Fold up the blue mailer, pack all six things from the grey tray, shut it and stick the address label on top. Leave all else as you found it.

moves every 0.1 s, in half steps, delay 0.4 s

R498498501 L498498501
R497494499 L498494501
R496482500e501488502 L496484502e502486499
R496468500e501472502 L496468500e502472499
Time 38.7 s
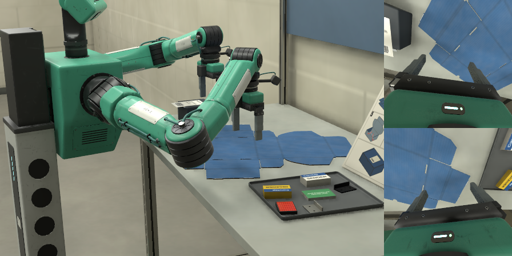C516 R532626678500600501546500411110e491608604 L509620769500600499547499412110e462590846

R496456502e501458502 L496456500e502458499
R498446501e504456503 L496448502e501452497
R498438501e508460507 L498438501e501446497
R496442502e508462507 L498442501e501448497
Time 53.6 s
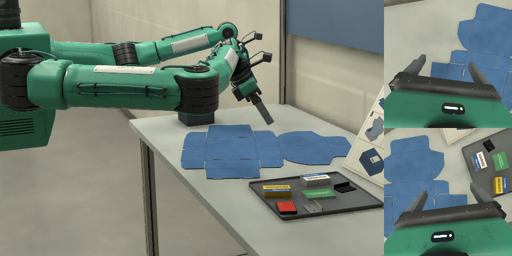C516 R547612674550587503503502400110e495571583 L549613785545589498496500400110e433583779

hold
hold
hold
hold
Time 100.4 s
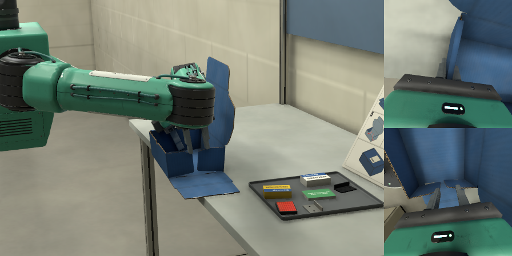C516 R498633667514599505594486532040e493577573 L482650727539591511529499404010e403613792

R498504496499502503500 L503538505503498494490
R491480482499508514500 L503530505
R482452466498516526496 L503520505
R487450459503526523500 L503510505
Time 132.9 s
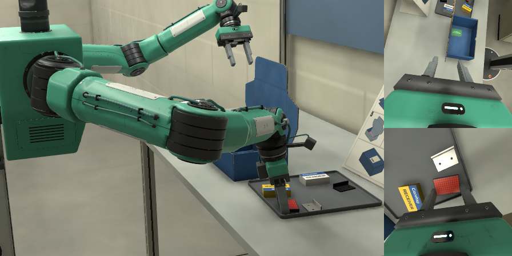C516 R549649600518598501499501400061e495578519 L534585742521579442405502468050e440584780

R486470601500492500500
R485470603500492500500
R483470604500492500500e548486585
R482472602500492500500
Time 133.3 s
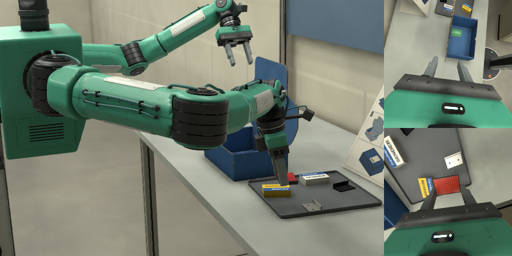C516 R548633607518598502506501400061e498572522 L534584742521579442405502468050e440584780

R483476604502490499500
R483482604502492499500
R483488604502492499500
R483492604500492500500e525494598
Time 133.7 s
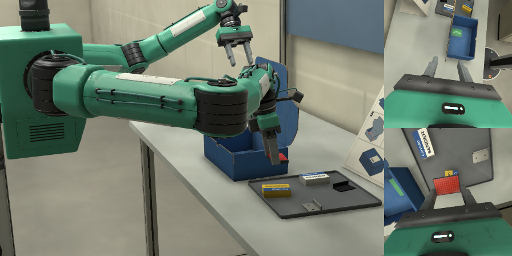C516 R545627628518598503511501401061e508570538 L534585742521579442405502468050e440584780

R483496604500492500500
R484494606502492499500
R483496604502492499500
R483496604502490499500
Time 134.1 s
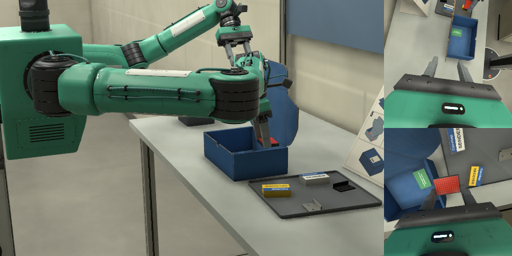C516 R542623651518598504518501402061e515570558 L534585743521579442405502468050e440584780

R483506600502490499500e498504598
R485522590502492499500e494512590
R491556555502492499500e494532560
R496586518502492499500e495546525
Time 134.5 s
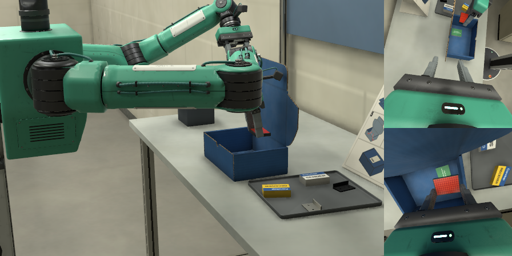C516 R539623673517598505523501403061e519569579 L534585743521579442405502468050e440584780

R501596497
R500590496
R496570497
R497540499
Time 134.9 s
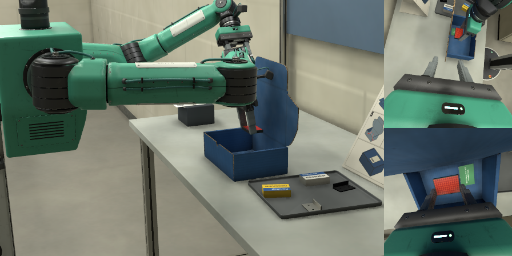C516 R536628692517598506530501405061e518572596 L534585743521579442405502468050e440584780

R498516496
R498508496500500500514
R498502496500500500511
hold
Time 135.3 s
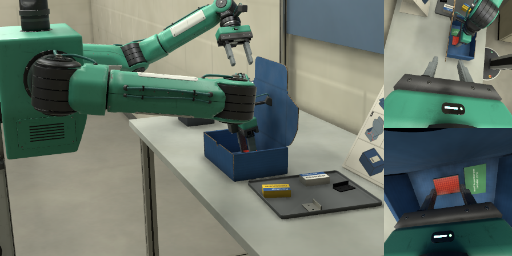C516 R536647692517598507531501405061e516582597 L534585743521579442405502468050e440584780

hold
R499490498
R499458498
R498424496e506458499
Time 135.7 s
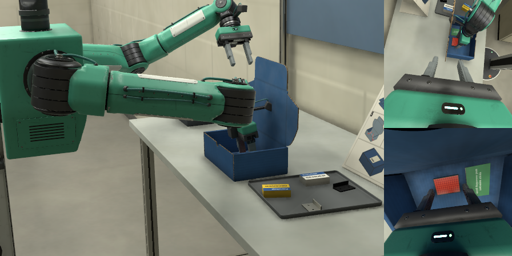C516 R536650692517598507532501405072e516583597 L534585743521579442405502468050e440584780

R500402496
R501396493
R502406478498502501500
R505420459498504501497
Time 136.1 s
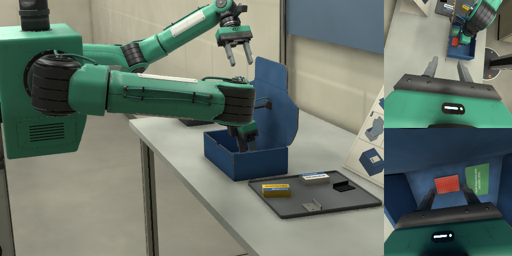C516 R536647692517598507532501405072e516582597 L534585743521579442405502468050e440584780

R509452427500508500500e505476438
R512482403500510500500e504486414
R515502392500512500500
R515504392500510500500
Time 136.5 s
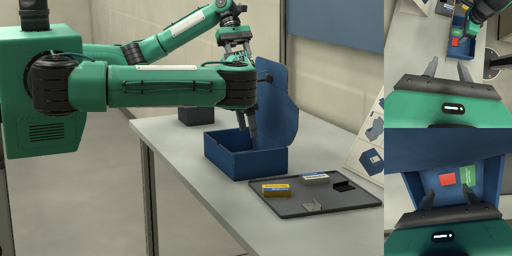C516 R536626690517598506531501405072e518571594 L534585743521579442405502468050e440584780

R513504393500510500500
R514502395500512500496
R514506395498512501500e481500413
R512512396498512501500e476498413
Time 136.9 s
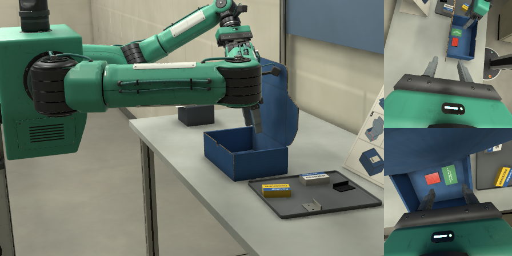C516 R539621672518598505525501403069e519568578 L534585743521579442405502468050e440584780

R512522399500516500500
R512532400500522500500
R513540402498524501500
R511544410498524501500
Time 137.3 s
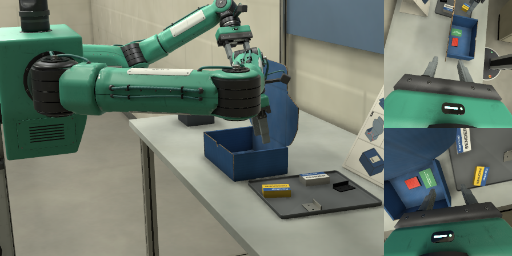C516 R542622650518598504517501401065e515569557 L534585743521579442405502468050e440584780

R505528445500514500500
R500510479500506500500
hold
hold
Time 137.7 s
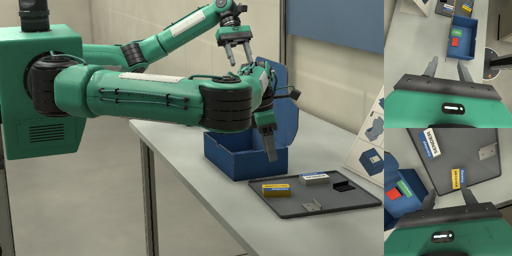C516 R545629629518598501502501400065e509571539 L534585743521579442405502468050e440584780

hold
hold
R498528501500498500504e504506507
R497560504
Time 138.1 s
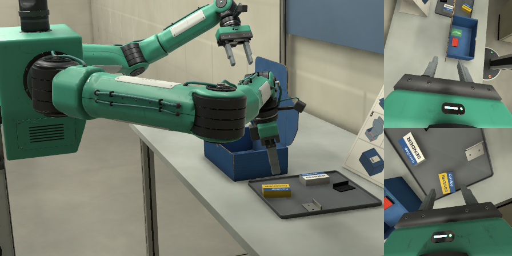C516 R546632622518598500496501400065e506573534 L534585742521579442405502468050e440584780

R498572505
R497562504
R496540502
R497522499
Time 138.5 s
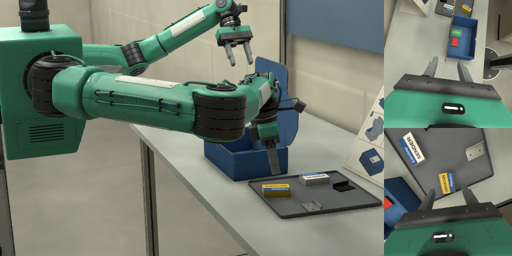C516 R546634622518598500496501400069e506573535 L534585742521579442405502468050e440584780

R497508499
hold
hold
R499498498500500500460
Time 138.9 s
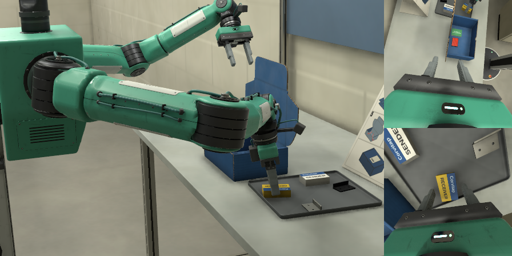C516 R546648623518598500496501400069e507579536 L534585742521579442405502468050e440584780

R499498498500500500460
R499498498500500500460
R497498499500500500490
R497498499500500500490
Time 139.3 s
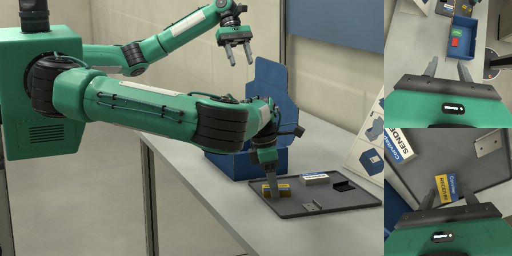C516 R546649623518598500496501400068e507580536 L534585743521579442405502468050e440584780

R498498501500500500490
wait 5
R499470498
R498442501
R497420511500492500500e506466508
R496414527500484500500e513460520
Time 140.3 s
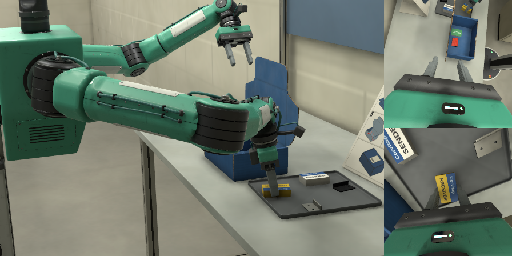C516 R546649623518598500496501400043e507580537 L534585742521579442405502468050e440584780

R496418552500482500500
R496432573500484500500
R495446589500484500500
R494456594499484498500
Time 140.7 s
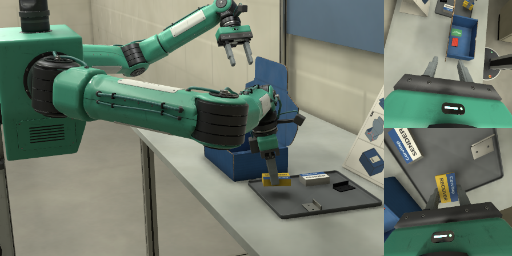C516 R546639624518598501498501400043e507576536 L534585742521579442405502468050e440584780

R493468597501486497500e529484589
R490480600502486499500
R491488602502488499500
R493496601500488500500
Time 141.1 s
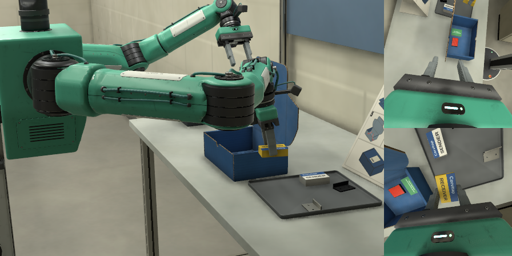C516 R545624638517598503511501401043e512570547 L534585743521579442405502468050e440584780

R493510597500488500500
R492526583502488499500e506512583
R497556545502490499500
R499582507502492499500
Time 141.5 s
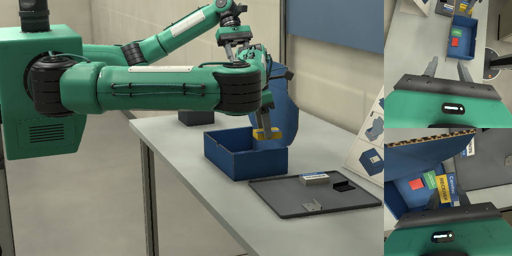C516 R544620659517598504521501402043e517567566 L534585743521579442405502468050e440584780

R501598488502494499500
R503590485
R502566490e496534502
R498540496e498516505
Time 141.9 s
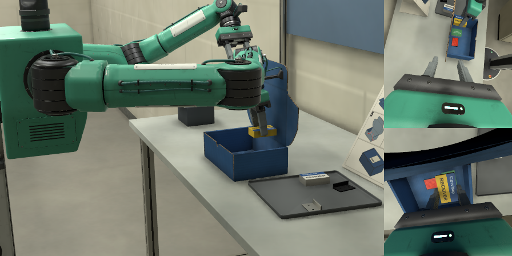C516 R544626676517598505529500404043e519570582 L534585743521579442405502468050e440584780

R497516499
R496506497500500500514
R498500496500500500511
hold
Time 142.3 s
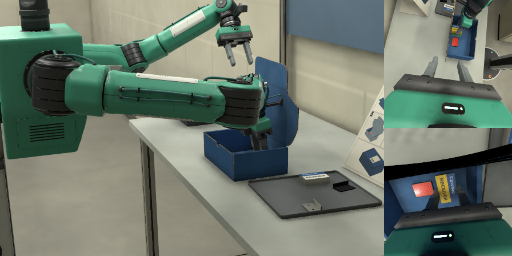C516 R544644674517598506532501405043e518580581 L534585743521579442405502468050e440584780

R499498498
hold
hold
hold
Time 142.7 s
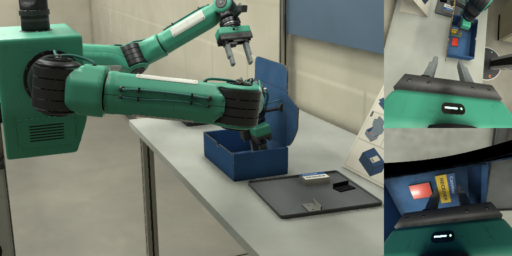C516 R544647674517598506532501405043e518581581 L534585743521579442405502468050e440584780

hold
R499492498
R499464498
R499430498
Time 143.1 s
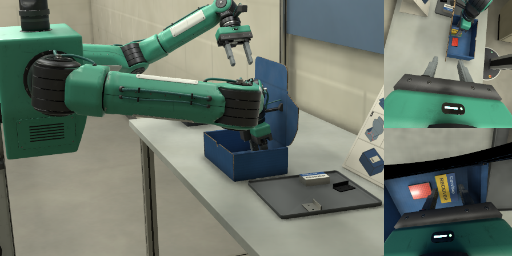C516 R544647674517598506532501405054e518581581 L534585743521579442405502468050e440584780

R496406502
R496400505e504454507
R502412483e502458492
R512432455e500466462 Le504502495
R522466422e496482437
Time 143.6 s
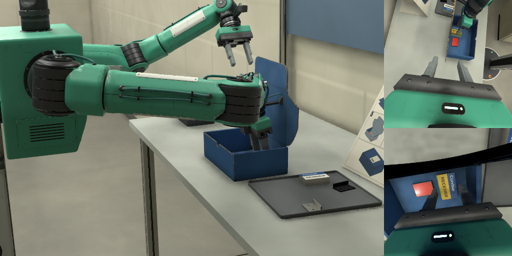C516 R544640674517598506532501405054e518578580 L534585743521579442405502468050e440584780

R528488403500498500497
R532502394500498500497
R530504395
R531504397
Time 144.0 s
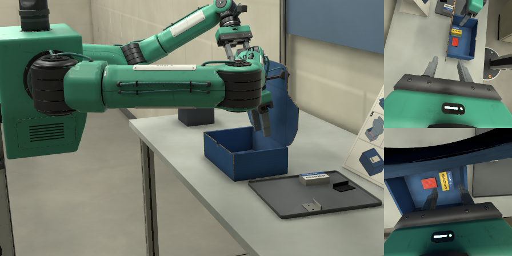C516 R545622671517598506532500405054e518569576 L534585743521579442405502468050e440584780

R531502397e477498424
R538506401500498500500 Le504496498
R547508409
R566516437497498499500
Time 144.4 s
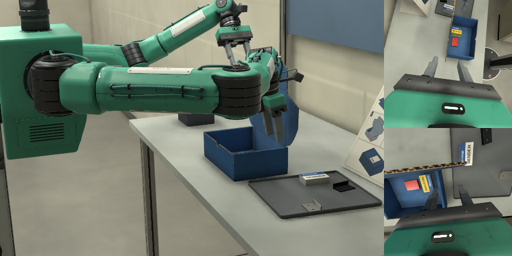C516 R551621650517598507533501406051e516569558 L534585742521579442405502468050e440584780

R585524468497498499500
R596528494
R600530505500498500500
R599528511
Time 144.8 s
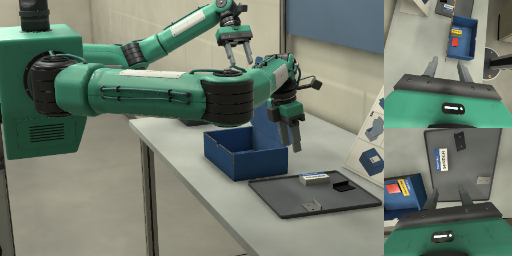C516 R560622630517598508534502406051e510568542 L534584742521579442405502468050e440583780

R590526511499498498500
R556516507
hold
hold
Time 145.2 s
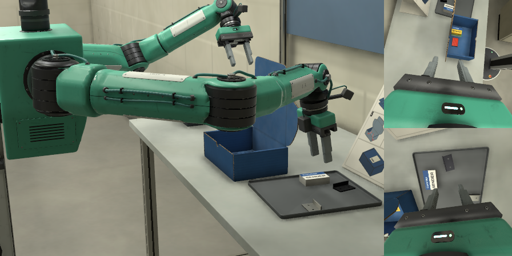C516 R580628626516598507535501406051e513572550 L535585743521579442405502468050e440584780

R496496502
R499504503
R502536508500494500500e505512522
R504568512499488498500
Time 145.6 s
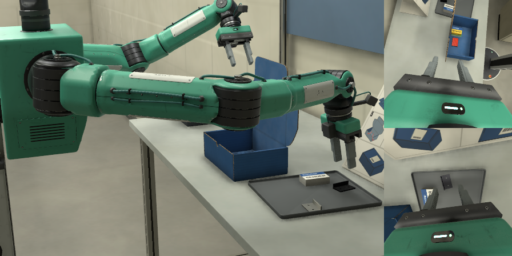C516 R593632627516598507536501407051e516574560 L535585743521579442405502468050e440584780

R502576508
R499568503500496500500
R497546499
R497524499
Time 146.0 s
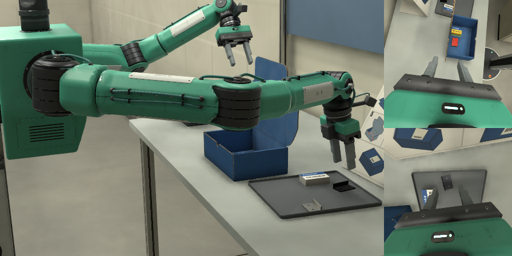C516 R593635628516598507538501407051e516575561 L534585743521579442405502468050e440584780

hold
hold
hold
R497506499500500500460
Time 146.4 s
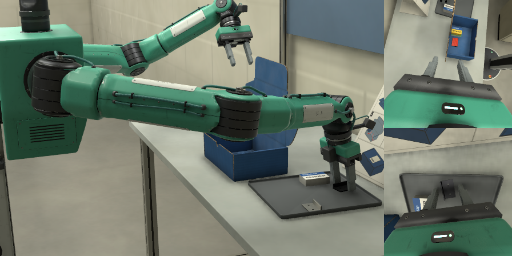C516 R594650629516598507541500409051e516582564 L534585742521579442405502468050e440584780

R497506499500500500460
R497506499500500500460
hold
hold
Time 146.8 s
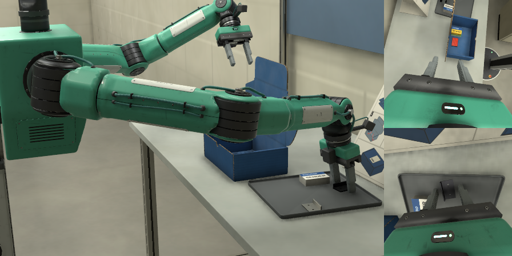C516 R594650630516598507541500409051e516582564 L534585743521579442405502468050e440584780

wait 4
R497478499
R495448498
R485416497500502500500e501460486
R463406495500504500500e498454471
R433422493500504500500e489464449
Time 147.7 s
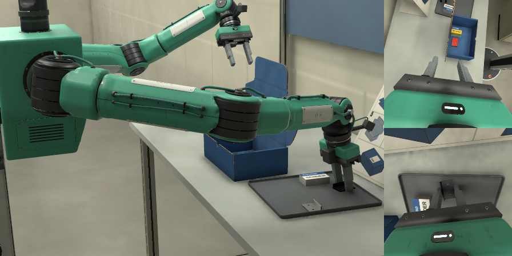C516 R594650630517598508542500409031e516582564 L534585743521579442405502468050e440584780

R404448490500504500500e481480435
R392464490501504502500e479484434
R391466495501504502500e481486447
R393472512e489492472
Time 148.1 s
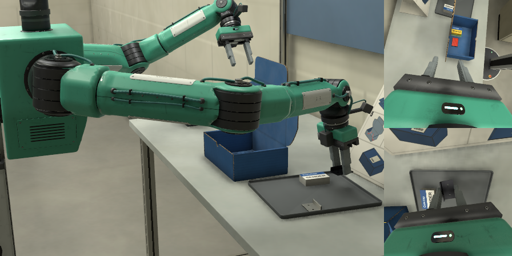C516 R590636629517598507540500408031e516575559 L534585743521579442405502468050e440584780

R399474536501504502500e499492498
R411486563e511492526
R424492584501502502500
R429498592499502503500
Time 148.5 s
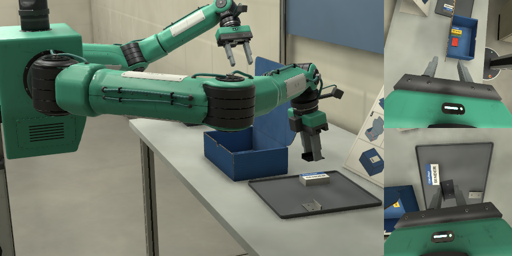C516 R569627627518598507537500407031e511571544 L534585742521579442405502468050e440584780

R431492596
R430496594500502500500
R432496593502502499500e519500587
R433502590503502501500e516500589
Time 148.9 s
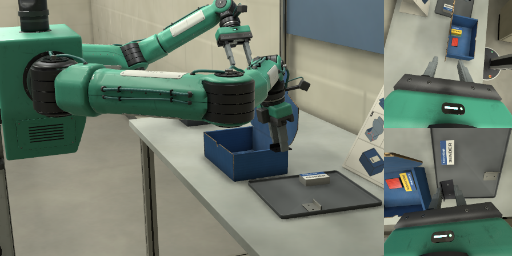C516 R550624639517598507535500407031e512569548 L534585742521579442405502468050e440584780

R438516583501502502500
R458554549500502500500
R484586513502502499500
R499602489
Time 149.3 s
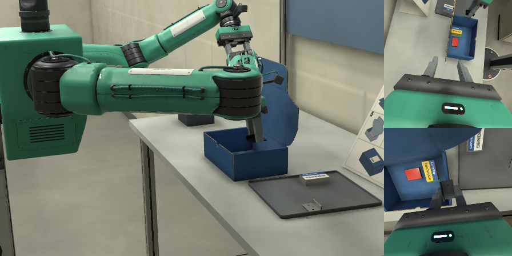C516 R537623659517598506534500406031e517569564 L534585743521579442405502468050e440584780

R501596486e494550497
R500570491e496530500
R499542498e497520504
R497520499
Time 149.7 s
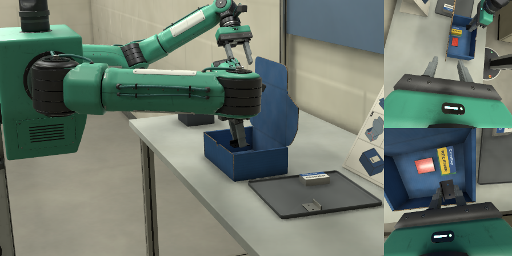C516 R528634671517598505532500405031e518575575 L534585743521579442405502468050e440584780

R499508498500500500515
R501500497500502500511
hold
R498500496500500500500
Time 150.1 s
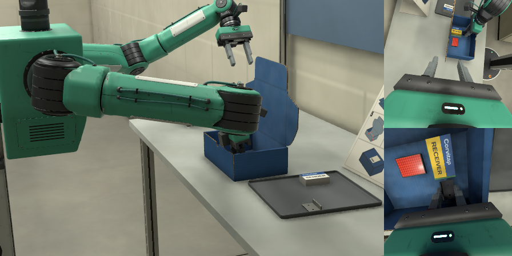C516 R529650669517598506532500405031e517582575 L534585743521579442405502468050e440584780

R498494496
R498462496
R497424499
R496398505
